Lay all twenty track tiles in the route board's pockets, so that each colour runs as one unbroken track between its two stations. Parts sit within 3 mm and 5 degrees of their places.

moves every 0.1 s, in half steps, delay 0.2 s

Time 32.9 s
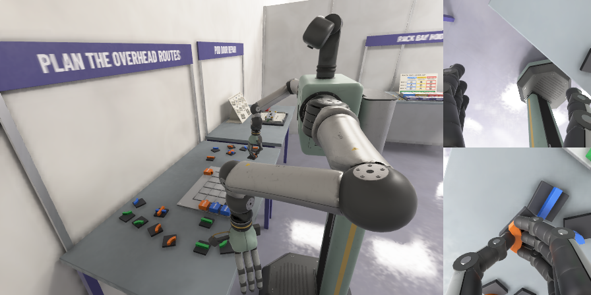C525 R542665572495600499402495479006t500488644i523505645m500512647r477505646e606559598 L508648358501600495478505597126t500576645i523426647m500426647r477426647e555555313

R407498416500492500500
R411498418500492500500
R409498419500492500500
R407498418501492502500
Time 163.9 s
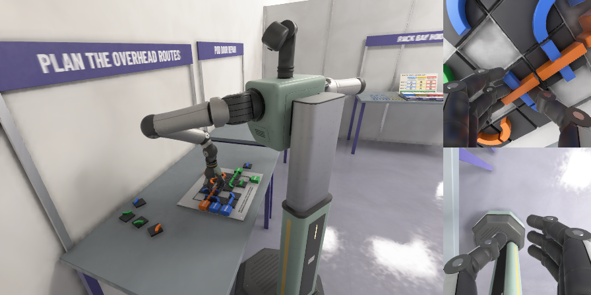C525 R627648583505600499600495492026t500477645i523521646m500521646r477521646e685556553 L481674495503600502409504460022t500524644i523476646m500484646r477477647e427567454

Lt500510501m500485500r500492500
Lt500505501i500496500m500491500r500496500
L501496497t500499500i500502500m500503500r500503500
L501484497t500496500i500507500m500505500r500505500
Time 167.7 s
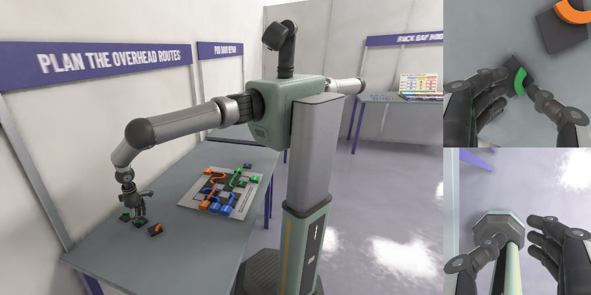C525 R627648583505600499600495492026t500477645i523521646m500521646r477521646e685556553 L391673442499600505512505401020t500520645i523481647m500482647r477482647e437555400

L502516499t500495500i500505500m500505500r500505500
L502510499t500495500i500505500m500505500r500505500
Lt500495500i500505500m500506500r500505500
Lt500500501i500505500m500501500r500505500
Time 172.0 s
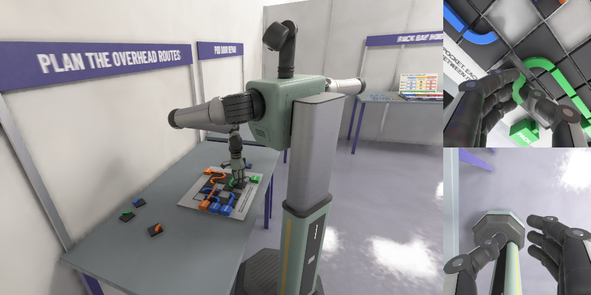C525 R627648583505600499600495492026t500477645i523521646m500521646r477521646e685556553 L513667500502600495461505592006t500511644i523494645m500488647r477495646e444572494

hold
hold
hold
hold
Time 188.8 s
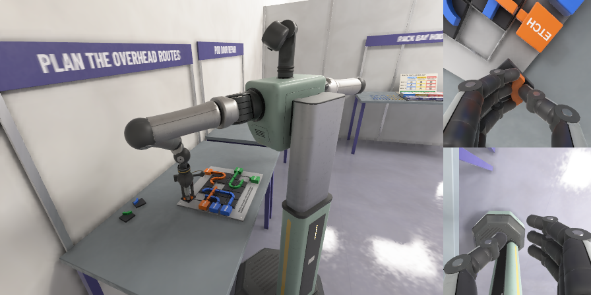C525 R627648583505600499600495492026t500477645i523521646m500521646r477521646e685556553 L453664472500600505500505400006t500510644i523494645m500486646r477493646e433557407

L577498589500588500500
L579502588499586498500
L580506590502586499500
L577508584502584499500e510518650
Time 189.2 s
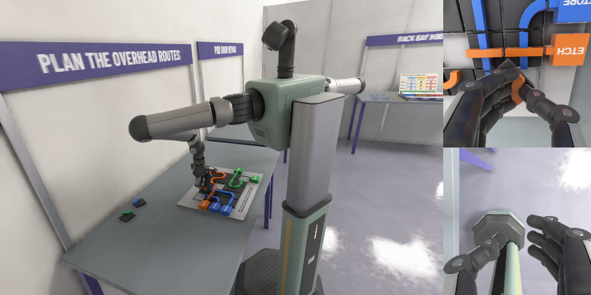C525 R627648583505600499600495492026t500477645i523521646m500521646r477521646e685556553 L469665492503600504439505421006t500510644i523494645m500486646r477493646e426562437

L559510566500564500500
L537510542500540500500
L517508516502520499500t500481490i500509496m500514494
L504502500
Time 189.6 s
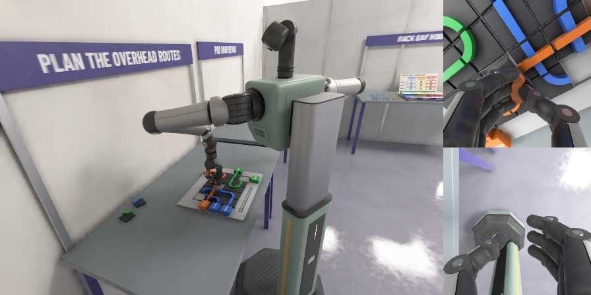C525 R627648584505600499600495492026t500477645i523521646m500521646r477521646e685556553 L483667507504600502409505458006t500510644i523494645m500486646r477493646e428565462

hold
hold
L496500497500502500500
L493504495
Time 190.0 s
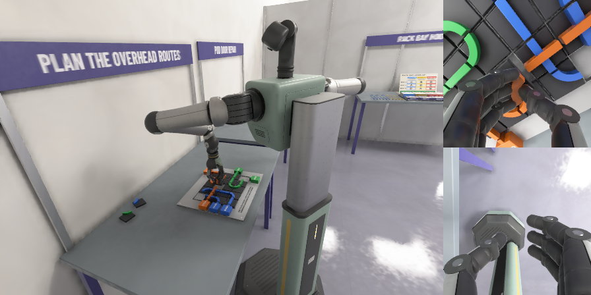C525 R627648583505600499600495492026t500477645i523521646m500521646r477521646e685556553 L483667507505600502408505461006t500510644i523494646m500486646r477493646e428566463

L495514494
L497524495
L500524496
L501520497
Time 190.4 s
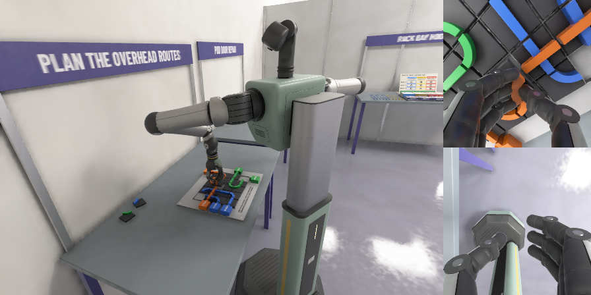C525 R627648583505600499600495492026t500477645i523521646m500521646r477521646e685556553 L482670507505600502408505462006t500510644i523494646m500486646r477493646e428567462

L502516499
L499512498
L498506496
hold
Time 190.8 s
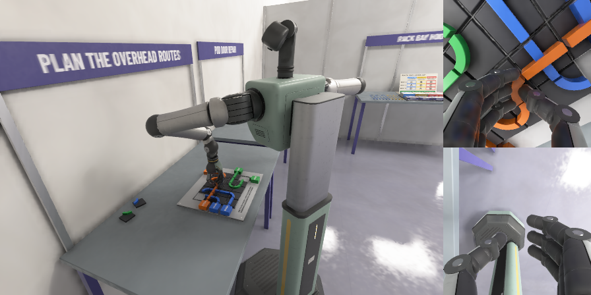C525 R627648583505600499600495492026t500477645i523521646m500521646r477521646e685556553 L482674507505600502408505462006t500510644i523494646m500486646r477493646e429570462

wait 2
Lt500486493i500507497m500511496r500508496
Lt500495498i500502499m500504499r500503499
Lt500501500i500499500m500499500r500499500
hold
Lt500501500i500499500m500499500r500499500
Lt500501500
Lt500503500i500497500m500497500r500497500
Lt500509501i500490500m500493500r500491500
Lt500513500i500487500m500491499r500486499
Lt500514501i500490501m500495500r500490500
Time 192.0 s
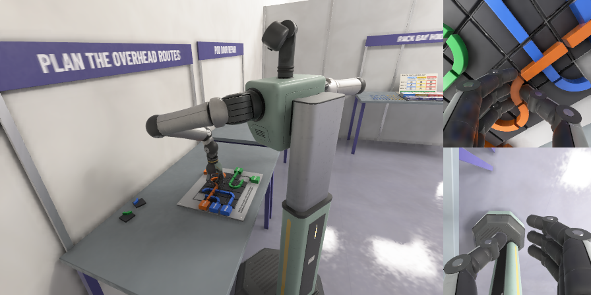C525 R627648583505600499600495492026t500477645i523521646m500521646r477521646e685556553 L482674506504600502408505462012t500513644i523490646m500483647r477490646e429570462

L499488498t500513501m500499500
L499472498t500511501m500502500
L487466496500502500500t500502501
L466468491500504500500t500496500
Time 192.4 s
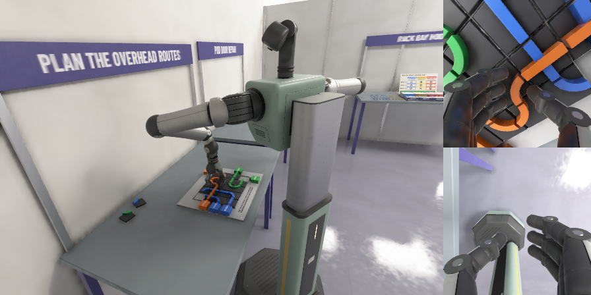C525 R627648583505600499600495492026t500477645i523521646m500521646r477521646e685556553 L482673506504600502408505462031t500526644i523479647m500477647r477479646e428568461

L435476482500508500500e484464443
L404486475500512500500
L389494472500514500500
L386498471500514500500
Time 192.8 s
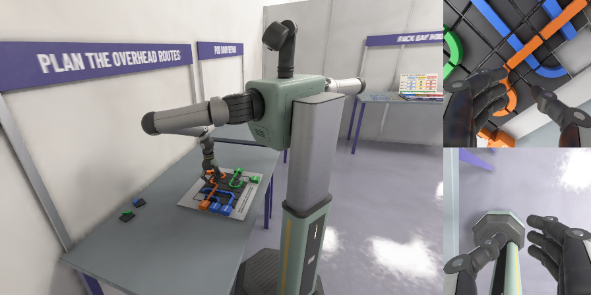C525 R627648583505600499600495492026t500477645i523521646m500521646r477521646e685556553 L472667504504600502406505466029t500525645i523479647m500478646r477479646e426562449

L387498473500514500500t500499500
L390498473500512500500
L388500474500512500500
L387500473500514500500e502486474
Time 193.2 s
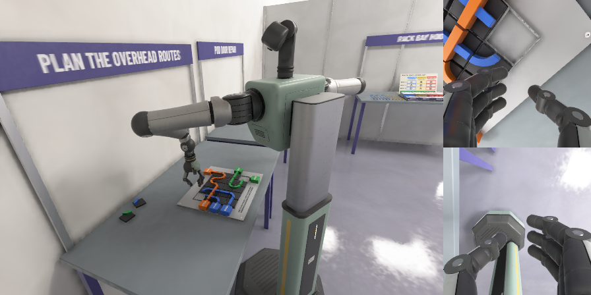C525 R627648583505600499600495492026t500477645i523521646m500521646r477521646e685556553 L447666498505600501403505476027t500523645i523479647m500478646r477479646e426558434

L386498471500514500500
L387498473501514502500
L387500473501514502500
L387500473498514501500
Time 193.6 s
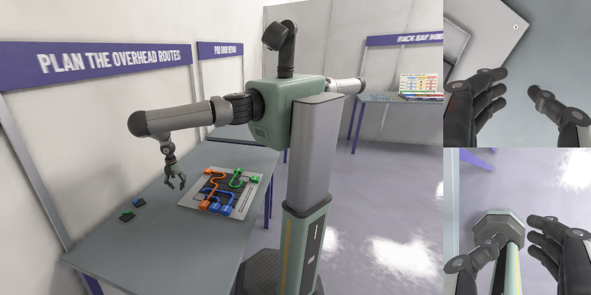C525 R627648583505600499600495492026t500477645i523521646m500521646r477521646e685556553 L422666493506600501401506486027t500523645i523479647m500478646r477479646e426556428

L387500473498514501500
L390502473500514500500
L389504472501512502500e492502547
L387506473501512502500
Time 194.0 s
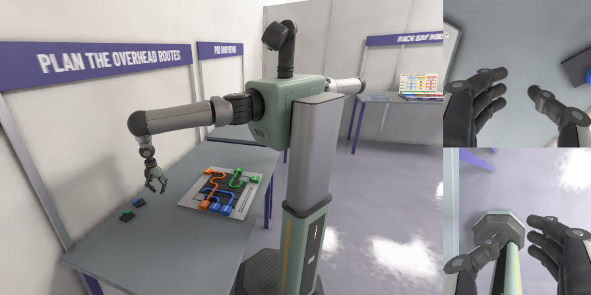C525 R627648583505600499600495492026t500477645i523521646m500521646r477521646e685556553 L397666487506600500400506497027t500523645i523479647m500478646r477479646e426557433

L408508478499512503500
L439514482499508503500
L469508491
hold
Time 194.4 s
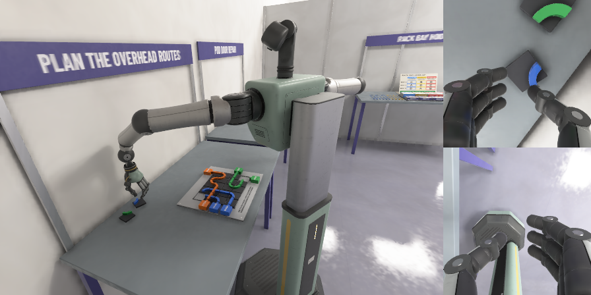C525 R627648583505600499600495492026t500477645i523521646m500521646r477521646e685556553 L376669482506600500400506506027t500523645i523479647m500478646r477479646e425560445

L499498498
hold
hold
hold
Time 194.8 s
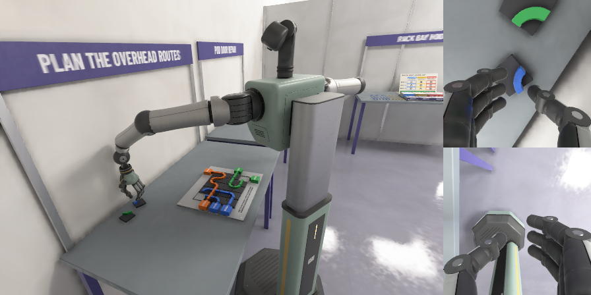C525 R627648583505600499600495492026t500477645i523521646m500521646r477521646e685556553 L373669481505600500400505506027t500523645i523479647m500478646r477479646e425561446

hold
L504498498
hold
L504496498
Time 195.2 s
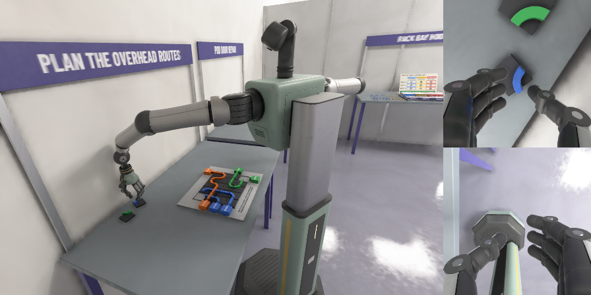C525 R627648583505600499600495492026t500477645i523521646m500521646r477521646e685556553 L373670481505600500400505506027t500523645i523479647m500478646r477479646e425560446

hold
hold
L502514499i500501499
L503528501t500497500i500505499m500504500r500503500
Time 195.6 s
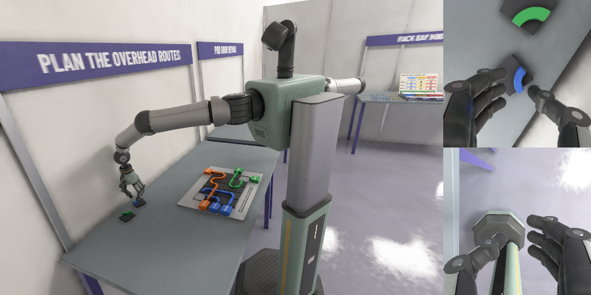C525 R627648583505600499600495492026t500477645i523521646m500521646r477521646e685556553 L373669481505600500400505506027t500523645i523479647m500478646r477479646e425560446

L503530501t500496500i500505500m500505500r500504500
L503524501t500496500r500504500
L503516496t500496500i500504500m500505500r500504500
L501508497t500496500i500505500m500505500r500504500
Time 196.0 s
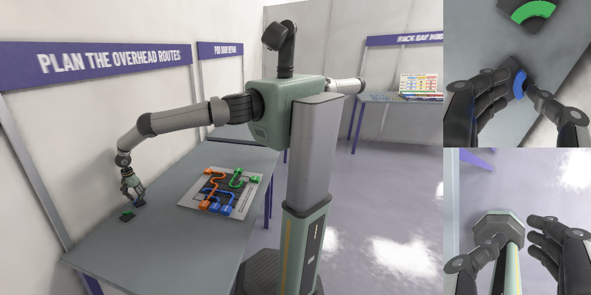C525 R627648583505600499600495492026t500477645i523521646m500521646r477521646e685556553 L374675482505600500400505506020t500520645i523483647m500482646r477482646e426564448

L502502499t500496500i500505500m500505500r500504500
Lt500496500i500505500m500505500r500504500
Lt500496500i500505500m500499500r500504500
Lt500496500i500505500m500499500r500504500
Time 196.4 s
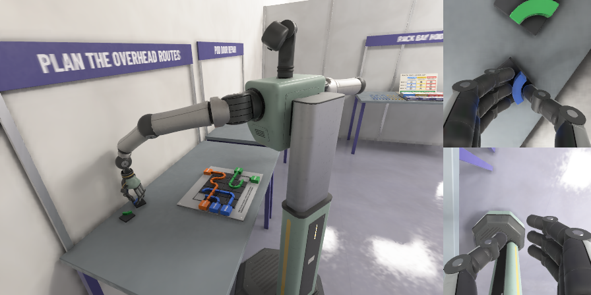C525 R627648583505600499600495492026t500477645i523521646m500521646r477521646e685556553 L374676482505600500400505506012t500516644i523489647m500487647r477486646e426565449

Li500505500r500504500
Lt500502501i500505500r500504500
Li500501500r500504501
Lr500505500
